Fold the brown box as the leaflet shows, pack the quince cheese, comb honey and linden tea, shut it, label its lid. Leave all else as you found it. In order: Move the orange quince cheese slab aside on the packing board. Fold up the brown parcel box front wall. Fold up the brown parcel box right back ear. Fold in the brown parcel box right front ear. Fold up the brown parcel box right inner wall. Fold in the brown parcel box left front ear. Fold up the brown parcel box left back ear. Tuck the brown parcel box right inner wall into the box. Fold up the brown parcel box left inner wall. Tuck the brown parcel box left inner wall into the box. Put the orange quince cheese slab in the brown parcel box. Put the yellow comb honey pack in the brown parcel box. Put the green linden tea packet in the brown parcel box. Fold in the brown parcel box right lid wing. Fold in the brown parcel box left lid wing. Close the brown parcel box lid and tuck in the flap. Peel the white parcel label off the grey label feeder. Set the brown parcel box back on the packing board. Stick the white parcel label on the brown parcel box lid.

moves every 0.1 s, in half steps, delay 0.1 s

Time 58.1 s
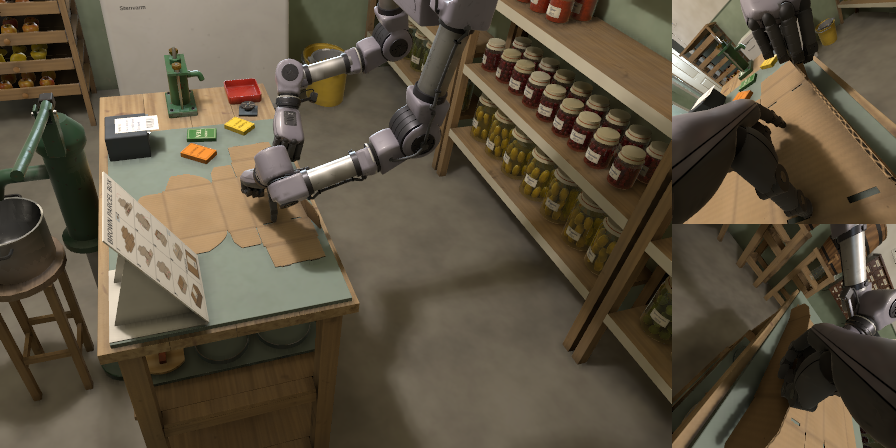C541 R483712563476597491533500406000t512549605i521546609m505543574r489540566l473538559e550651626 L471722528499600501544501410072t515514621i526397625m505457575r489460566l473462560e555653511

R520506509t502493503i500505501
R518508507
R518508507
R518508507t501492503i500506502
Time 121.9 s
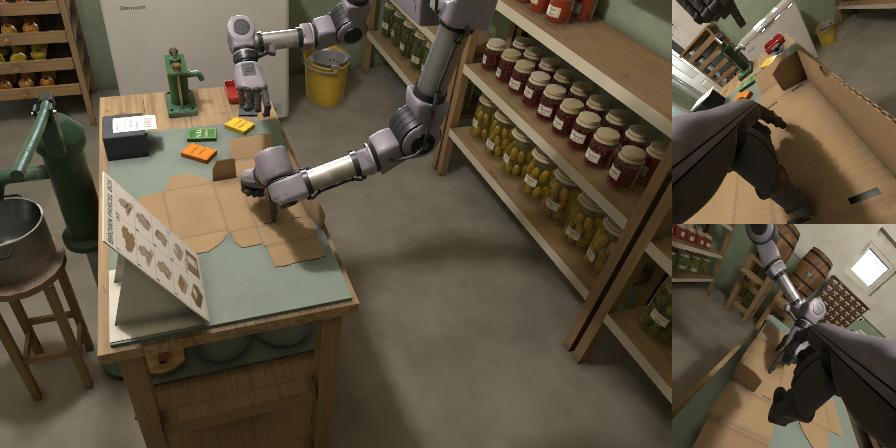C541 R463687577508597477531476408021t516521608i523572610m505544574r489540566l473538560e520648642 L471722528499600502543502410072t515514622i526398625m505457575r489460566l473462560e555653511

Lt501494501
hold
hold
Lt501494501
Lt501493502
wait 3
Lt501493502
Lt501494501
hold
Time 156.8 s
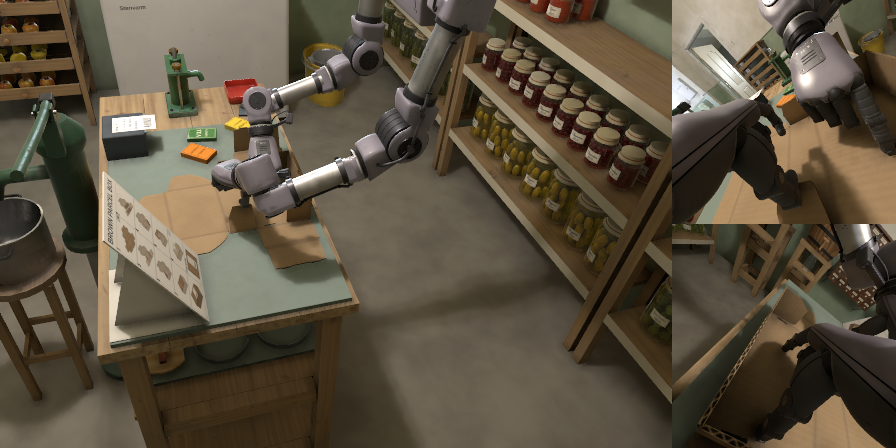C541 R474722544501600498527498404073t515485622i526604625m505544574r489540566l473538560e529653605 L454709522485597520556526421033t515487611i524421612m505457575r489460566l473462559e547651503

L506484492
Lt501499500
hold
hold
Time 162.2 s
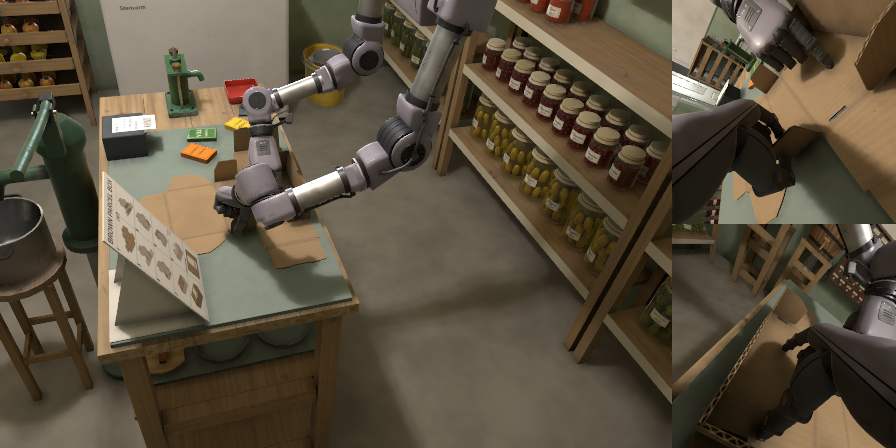C541 R474722544500600499527499404073t515486622i526604625m505544574r489540566l473538560e529653605 L456719501476597489535498406001t515467609i521446610m505456575r489460566l473462560e547651495

Lt500500499i500501500
Lt501495497i500505496m500500499r500500499l500500499
Lt502487493i499512491m500500497r500500497l500500497
Lt503480488i498518485
Lt503481489m500500497r500500497l500500498
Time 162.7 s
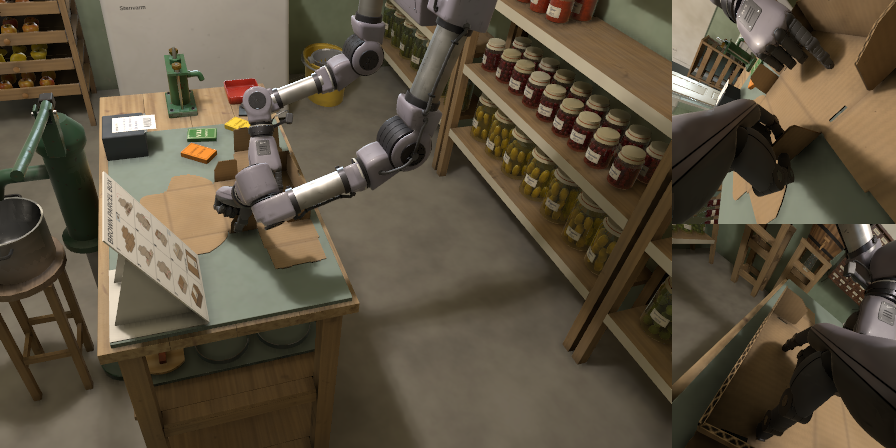C541 R474722544500600499527499404072t515486622i526604624m505544574r489540566l473538560e529653605 L456719501476597489535498406000t516464608i521449609m505456573r489460565l473462559e547651495

Lt503480489i498519485m500500497r500500497l500500498
Lm500500497r500500497l500500498
Lm500500497r500500497l500500498
Lm500500497r500499497l500500498
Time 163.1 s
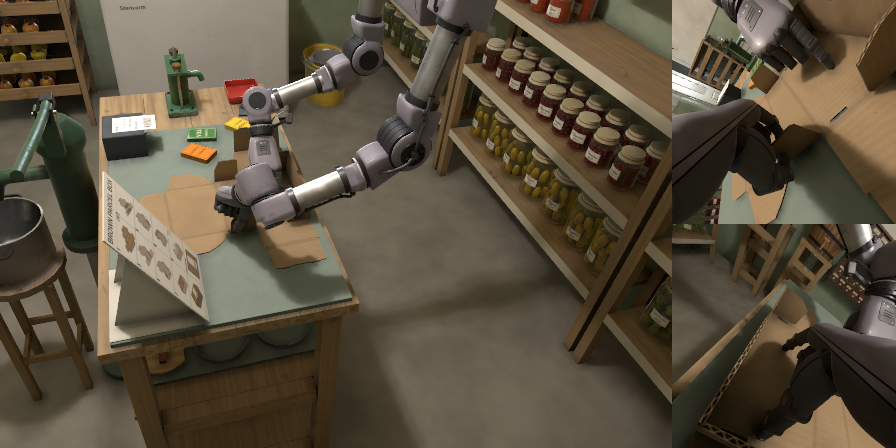C541 R474722544500600499527499404072t515486622i526604624m505544574r489540566l473538560e529653605 L456719502476597490535498406000t515463608i521449610m505455571r489460561l473462556e547651495

L506500497499500501500
L511490503496502510500m500500497r500499498l500499498
L521478507493504518500
L532472513491504525500
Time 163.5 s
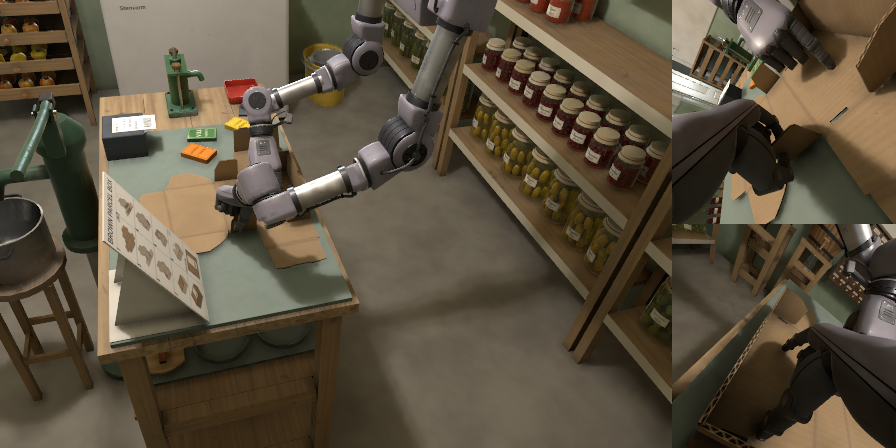C541 R474722544501600499527499404072t515486622i526604624m505544574r489540566l473538560e529653605 L456718502474596488535498406000t515463608i521449610m505454569r488459558l473462553e549651496

L542472515490504530500i498519483m500500497r500499499l500499498
L549478516490504530500
L554486518490504530500
L554496518490504527500i499521481m500501498r500499499l500499500
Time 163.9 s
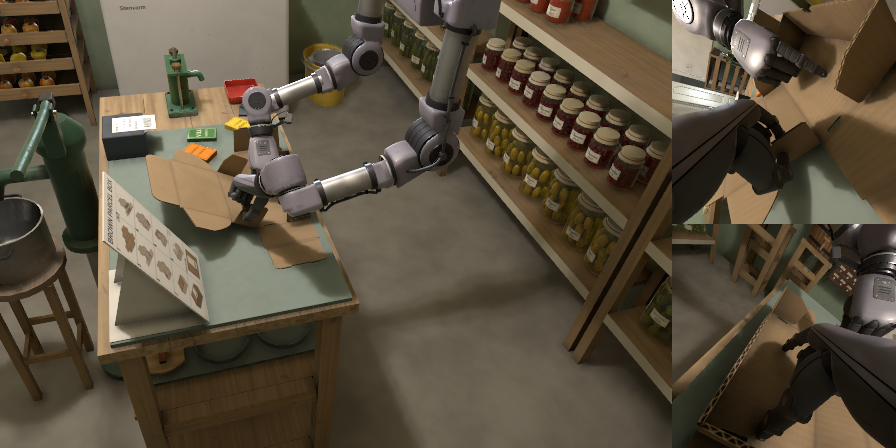C541 R474722544501600499527499404072t515486622i526604624m505544574r489540566l473538560e529653605 L462712504455587482534499406000t515462608i521449611m505454565r488458556l472460551e565653501

L554504518491504525500
L549512516491504523500
Rt499506501 L545516515491504520500
L531514512494502511500
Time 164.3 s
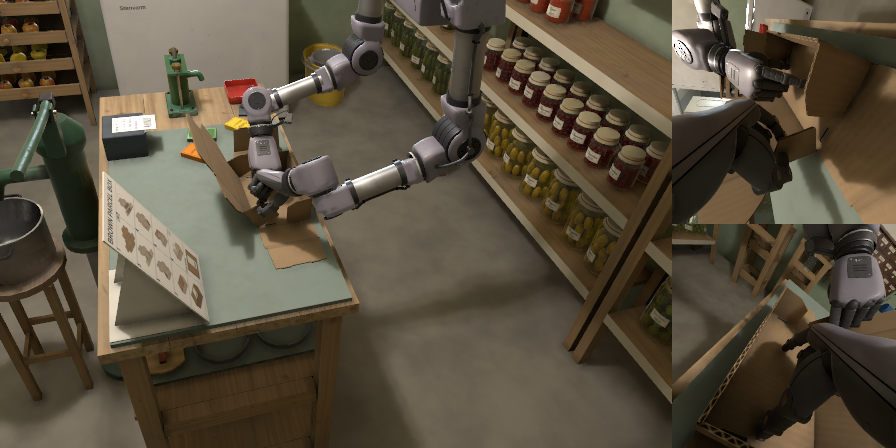C541 R474722544501600499527499404072t515486622i526604624m505544574r489540566l473538560e529653605 L469711507438575478533499406000t514462607i521449611m505455563r488457556l472460551e580653507

L518512507
Lt505482490i499521480m500500499
hold
hold
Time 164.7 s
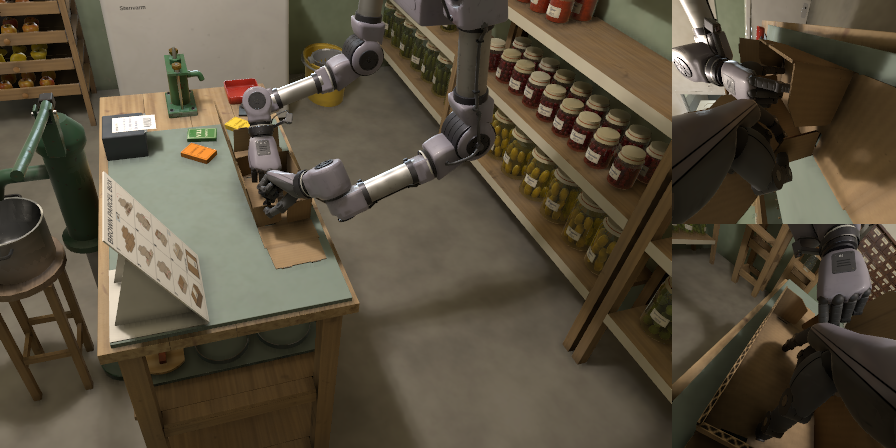C541 R474722544501600499527499404073t515486622i526604625m505544574r489540566l473538560e529653605 L472712508434571477533499405000t514462607i521449611m505455563r488457556l472460551e584652510

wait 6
Lt504482491
hold
hold
hold
hold
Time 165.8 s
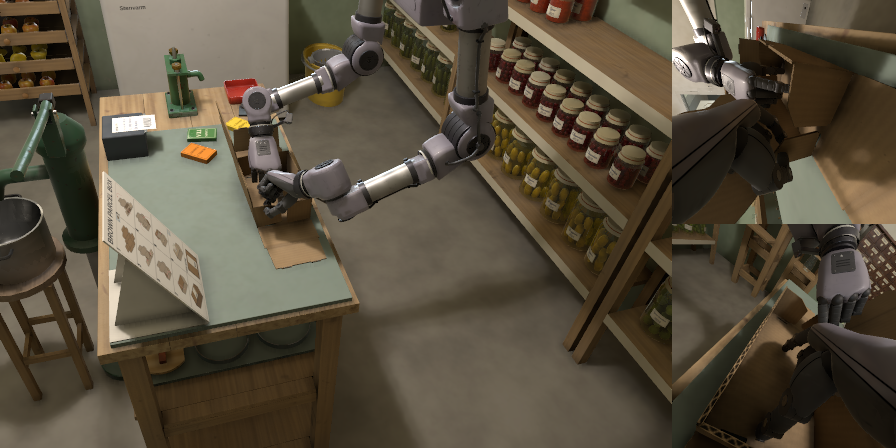C541 R474722544501600499527499404073t515486622i526604625m505544574r489540566l473538560e529653605 L472712508434571477532499405000t514463608i521449611m505455562r488457556l472460551e584652510

hold
Li499521479
hold
hold
Rt498507501 L507508504
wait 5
Lt505482492i499521479
hold
hold
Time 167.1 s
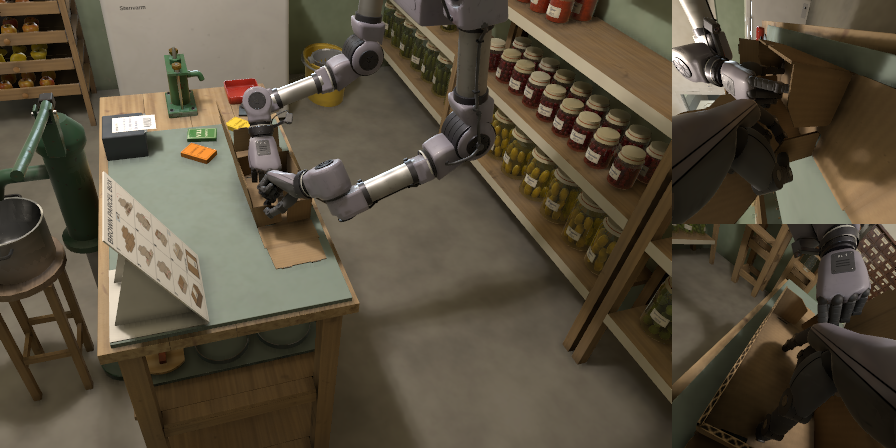C541 R474722544501600499527499404073t515485621i526604625m505544574r489540566l473538560e529653605 L472712508434571477532499405000t515463608i521450611m505455562r488457556l472460551e584652510

Rt498507502
hold
hold
hold
L506508503
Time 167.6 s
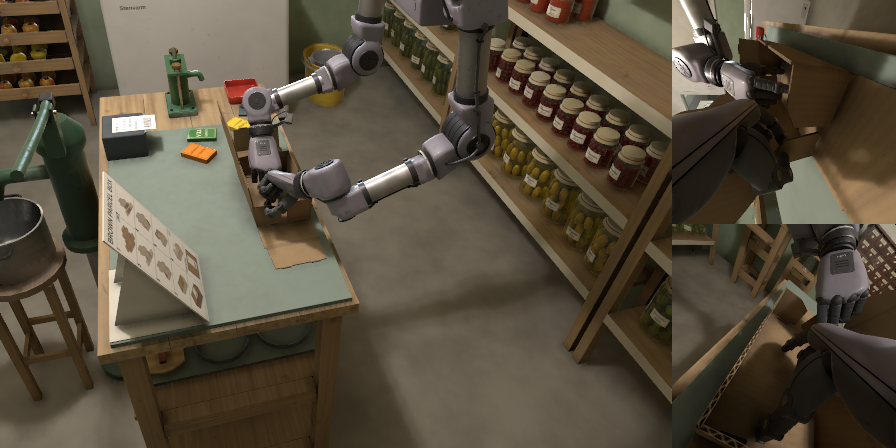C541 R474722544501600498527498404073t515485622i526603625m505544574r489540566l473538560e529653605 L472712508434571477532499405000t515463608i521450610m505455562r488457556l472460551e584652510

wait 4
Rt499507501
hold
hold
L510508504
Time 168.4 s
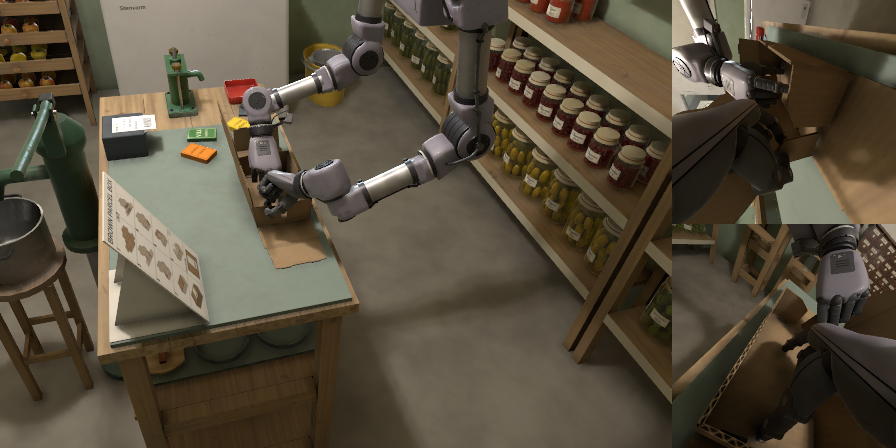C541 R474722544501600499527499404073t515485622i526604625m505544574r489540566l473538560e529653605 L472712508434571477532499405000t515463608i521450610m505455562r488457556l472460551e583652510

L513510504
L517512506
L515512507
L514512506
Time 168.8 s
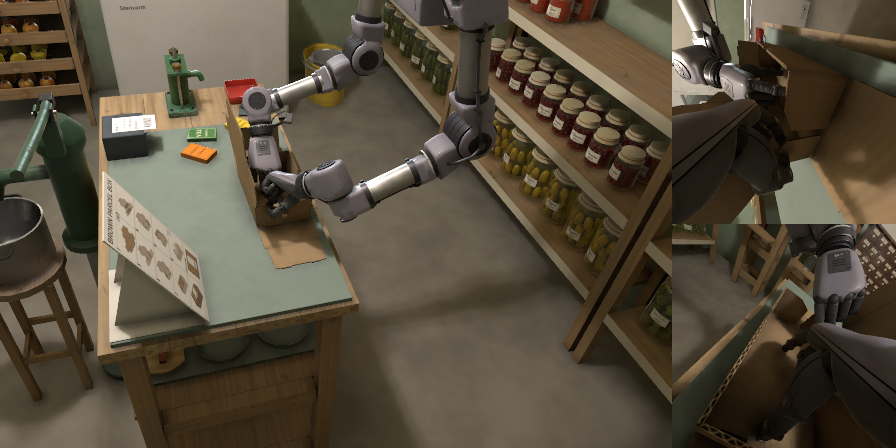C541 R474722544501600499527499404073t515485621i526604625m505544574r489540566l473538560e529653605 L474713508434571477532499405000t515463608i521450610m505455562r488457556l472460551e584652510

hold
hold
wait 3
Rt499507502
hold
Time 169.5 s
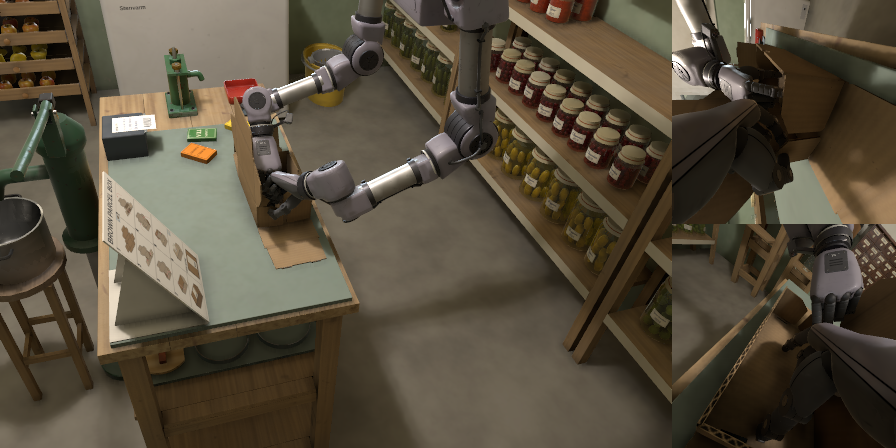C541 R474722544501600498527498404073t515485621i526603625m505544574r489540566l473538560e529653605 L475713508434571477532499405000t515463608i521451610m505455562r488457556l472460551e585652511

hold
hold
hold
hold
hold
hold
hold
hold
hold
L506506503
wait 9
R506512506
R506492506
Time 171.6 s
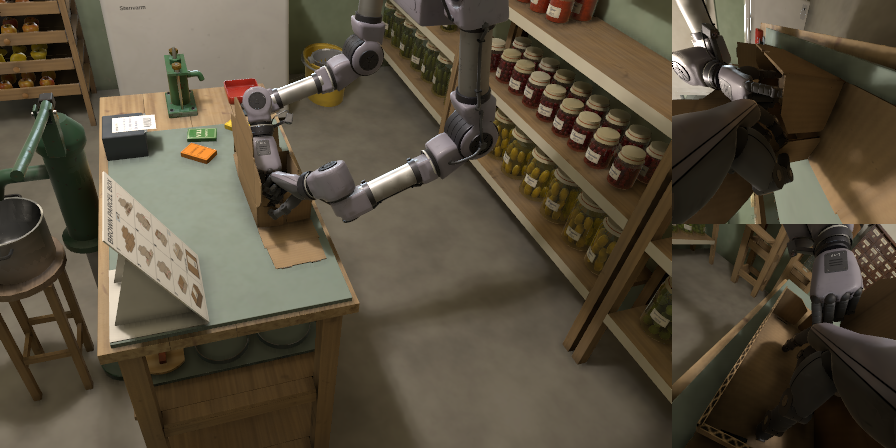C541 R474722544501600498527498404073t515486622i526604625m505544574r489540566l473538560e529653605 L475713508434571477532499405000t515463608i521451610m505455562r488457556l472460551e585652511

R507454504
R507414504t500501500
R508394506t501497500i501508499
R510392510t501496500i501512498
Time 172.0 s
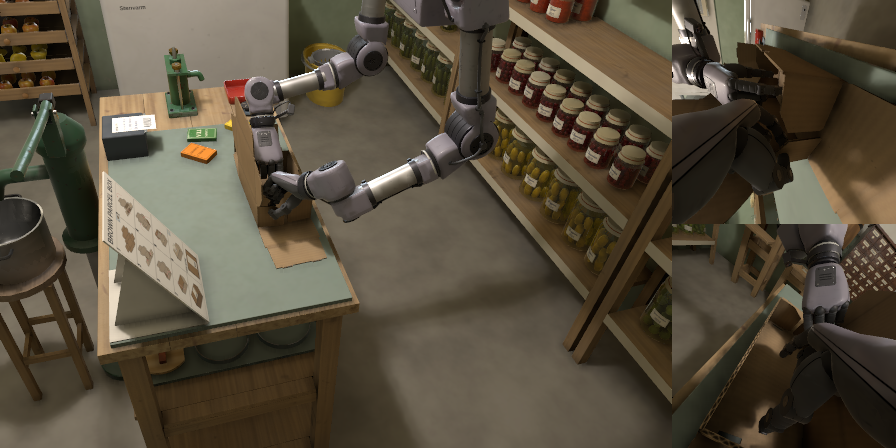C541 R475712544500600500527500404061t514492623i524591627m505544574r489540566l473538560e533653605 L475713509434571477532499405000t515463608i521451610m505455562r488457556l472460551e585652511

R508394514i501510498
R505396517i501505499
R495410532494498497500
R487426552489494494500
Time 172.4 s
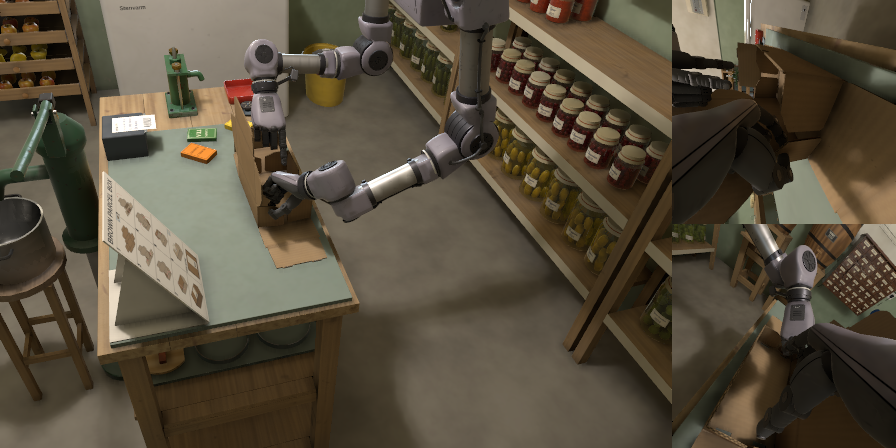C541 R476690547499600500527500404070t515488623i526603625m505544574r489540566l473538560e535653606 L475713509434571477532499405000t515463608i521451610m505455562r488457556l472460551e585652511

R475448577485492493500
R465464593477492491500
R461472603475490491500
R461474597476492493500
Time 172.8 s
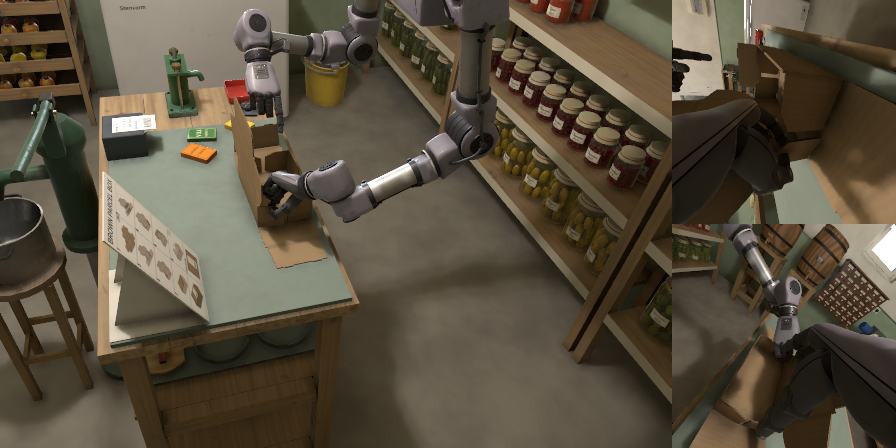C541 R471678561504599488531488406071t515488623i526605625m505544574r489540566l473538560e525652626 L475713509434571477532499405000t515463608i521451609m505455562r488457556l472460551e585652511

R474482562484494496500
R490494524494498497500
R500500503
hold
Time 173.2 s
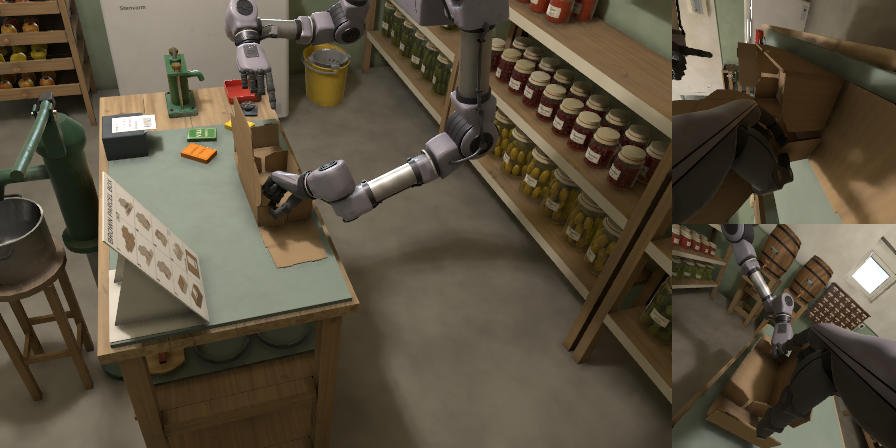C541 R466674573508597477535476409071t515488623i526605625m505544574r489540566l473538560e518647642 L475713509434571477532499405000t515463608i521451609m505455562r488457556l472460551e585652511

hold
hold
R500502500
R499502499
hold
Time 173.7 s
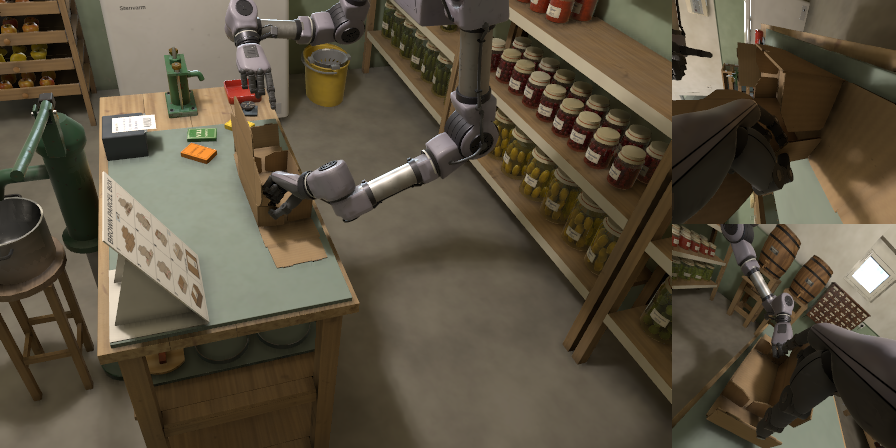C541 R466674573508597477534476409071t515488623i526605625m505544574r489540566l473538560e518647642 L475713509434571477532499405000t515463608i521451609m505455562r488457556l472460551e585652511

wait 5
Rm500500501
Rm500501514
Ri500501500m500512534
Rm500542546
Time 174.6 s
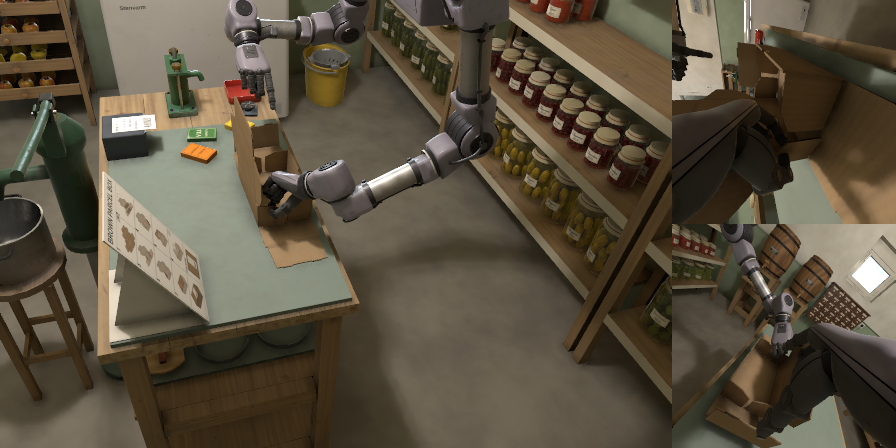C541 R466674573508597477534476409071t515488623i526605625m505543584r489540566l473538560e517647641 L475713509434571477532499405000t515463608i521451609m505455562r488457556l472460551e585652511

Rm500554533
Rm500547514
Rm500525502
hold
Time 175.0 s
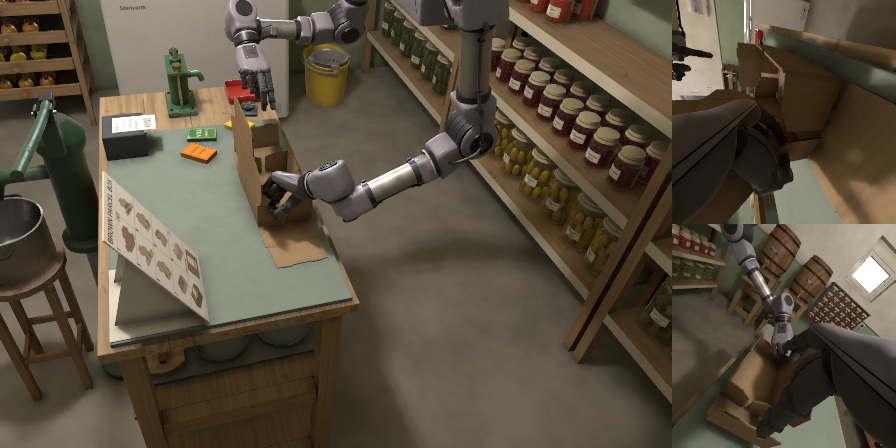C541 R466674573508597477534476409096t515488623i526606624m505601626r489540566l473538560e517647641 L475713509434571477532499405000t515463608i521451609m505455562r488457556l472460551e585652511

Rt500504501m500501499
R491516520t500508501i500497501m500496499
R478542552503500500500t500511501i499493501m500492500
R469560575t500511500i499490501m500490500
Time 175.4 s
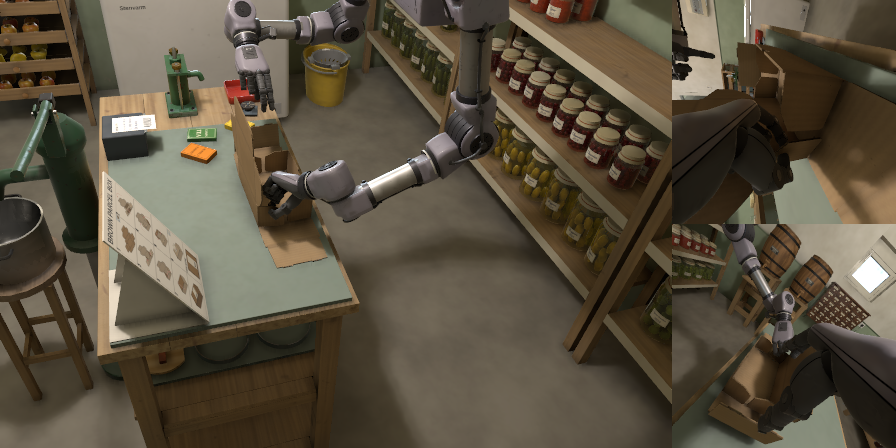C541 R464676576508597477534476409094t515494624i526604625m505602625r489540566l473538560e517647642 L475713509434571477532499405000t515463608i521451609m505455562r488457556l472460551e585652511

R465566579504500501500t500510500i499490500m500489500
R470574566500500500500t500510500i499491500m500490500
R478582546492500497500t500507500i499491500m500490500
R493582521483500494500t500507500i499490500m500490500
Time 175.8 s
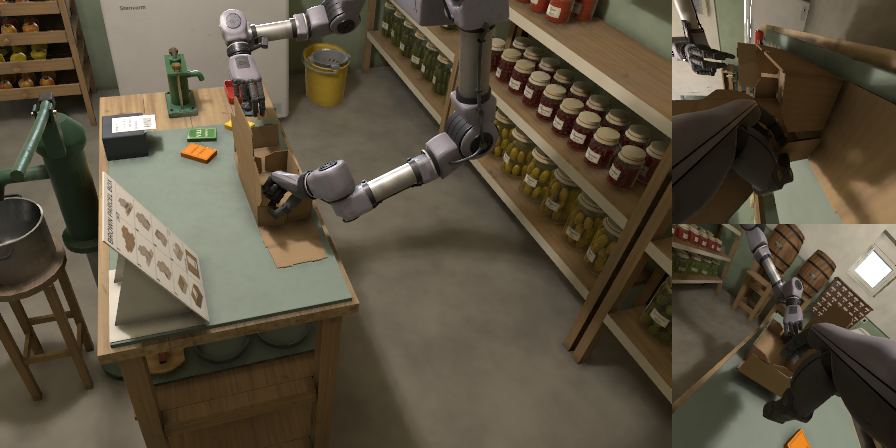C541 R457691591509597477534476409067t515507624i524590626m505589625r489540566l473538560e514644649 L475713509434571477532499405000t515463608i521451609m505455562r488457556l472460551e585652511

R503576494475500491500t500505500i500496500m500495500
R512558469470500490500i500496500m500496500
R520536452468500490500t500503500i500499500
R520520447468500490500t501515498i499492499m500492498r500500498l500500498
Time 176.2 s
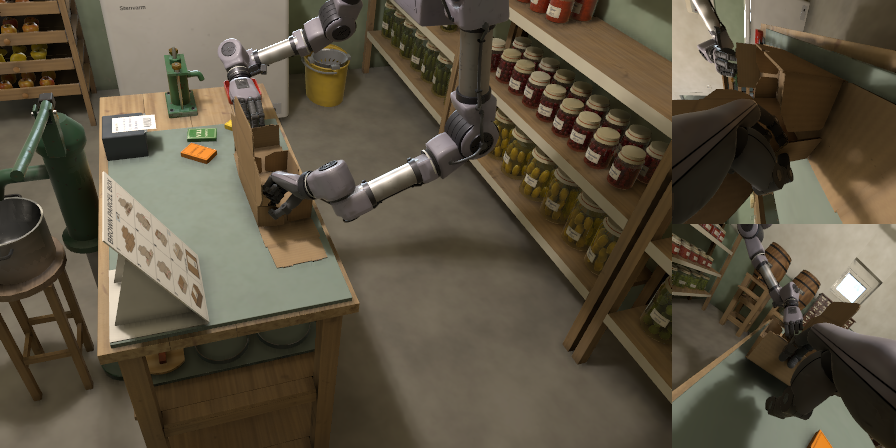C541 R459705587516590459532456416053t515513624i524583626m505581625r489540566l473538560e511646642 L475713509434571477532499405000t515463608i521451609m505455562r488457556l472460551e585652511

R522516445468500487500t502527495i499486498m500487497r500500497
R519514451468500487500t500496501i500500499m500502501r500500501l500500501
R517516458468500487500t499486502i501507501
R516514462475500491500i501510502l500500501
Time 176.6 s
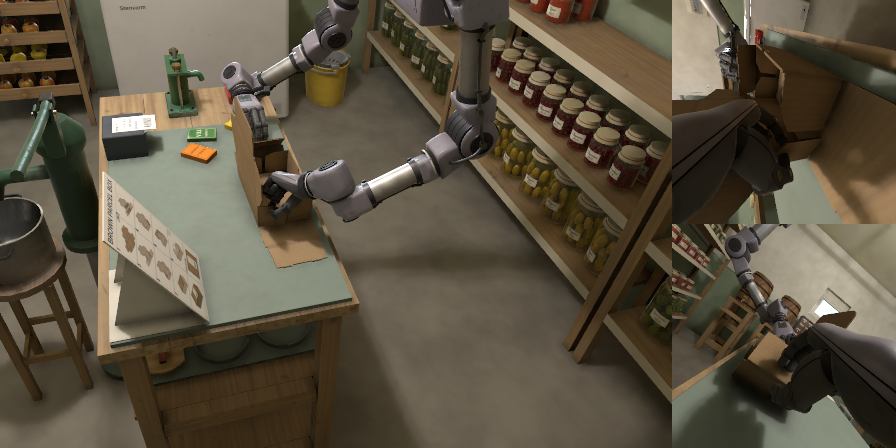C541 R463707576524575438527434430036t516524624i523575624m505575624r489540565l473538559e509648631 L475713509434571477532499405000t515464608i521451609m505455562r488457556l472460551e585652511

R515508463i500503501m500504501
R513500465503500500500
R513492468511500503500i500498500
R510492479510500504500
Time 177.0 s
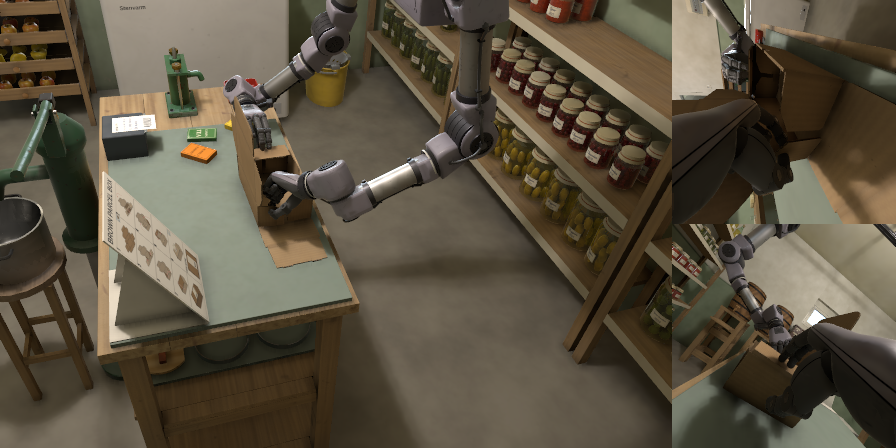C541 R466708568525570434525429434053t515514625i524581626m505581626r489540566l473538559e507649625 L475713509434571477532499405000t515463608i521451609m505455562r488457556l472460551e585652511

R506496492m500499500
hold
hold
R501500499503500500500i500500499
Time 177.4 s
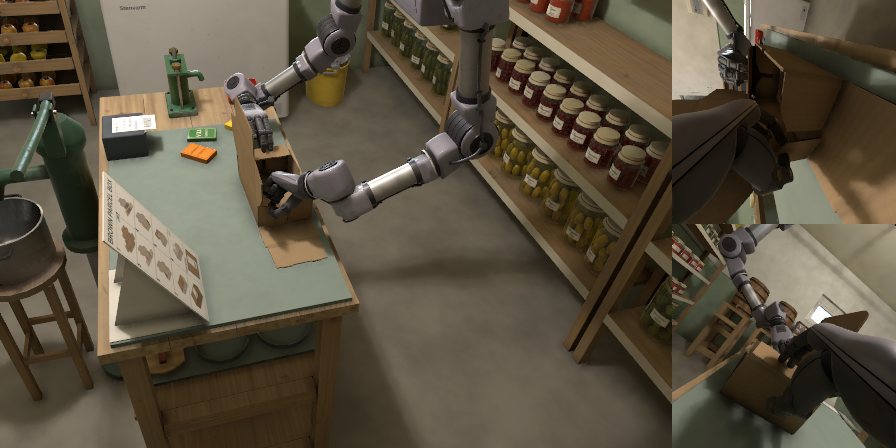C541 R467707567524573436526431432052t515513625i523580626m505581626r489540566l473538559e511650625 L475713509434571477532499405000t515463608i521451609m505455562r488457556l472460551e585652511

R506498486511500503500t500499500i500501499m500500499
R510494473520500506500
R513490465523500509500i500501500
R513490468524500510500
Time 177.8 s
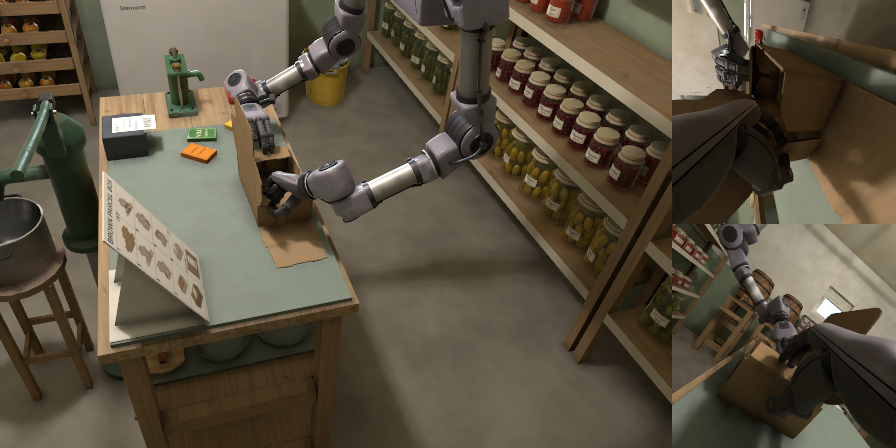C541 R468706563522579443528439426053t515513624i524581625m505581625r489540566l473538559e514651625 L475713509434571477532499405000t515463608i521451609m505455562r488457556l472460551e585652511

R509494477525500509500m500500501
R506500489525500509500
R504502493525500509500
R504504493525500509500
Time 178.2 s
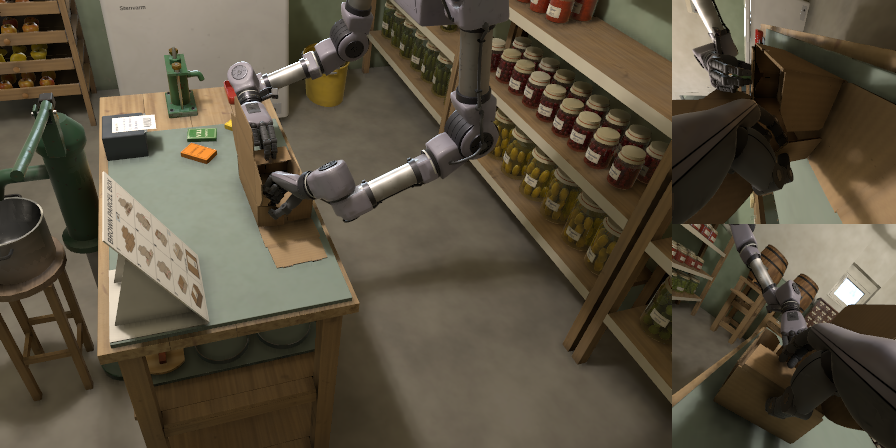C541 R469706560516590459532456416054t515512625i524581625m505581625r489540566l473538559e520652624 L475713509434571477532499405000t515464608i521451609m505455562r488457556l472460551e585652511

R503504492525500509500
R503504492524500510500t500502500i500498500m500498500 Lt506481491
R504506493528500512500t500504500
R504510496531500512500t501514499i499493500m500493499r500500498l500500498
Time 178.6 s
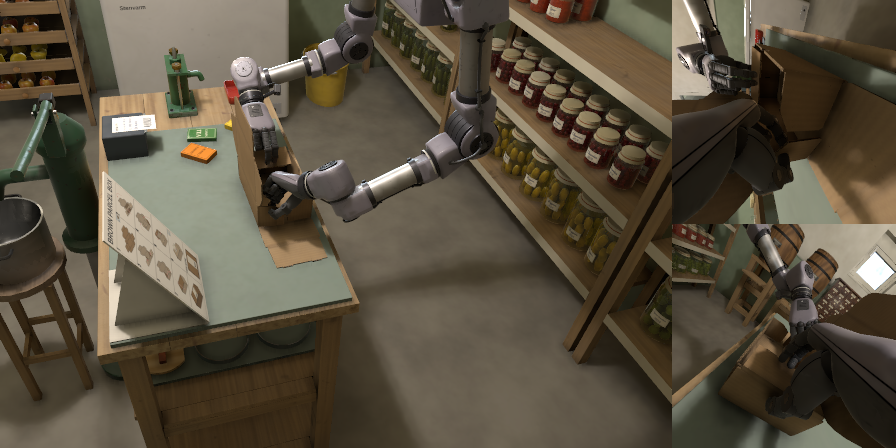C541 R470707558509597476535475410052t515512625i523580625m505580625r489540566l473538559e523653623 L475713509434571477532499405000t515464608i521451609m505455562r488457556l472460551e585652511

R503512494534500512500t502524496i499489499m500489498r500500497
R503512494532500510500t503529493i499487498m500486496r500500497l500500497
R501514499520500506500t502526492i499490498r500500497 L503506500
R500518503504500501500t501522493r500500497l500500498
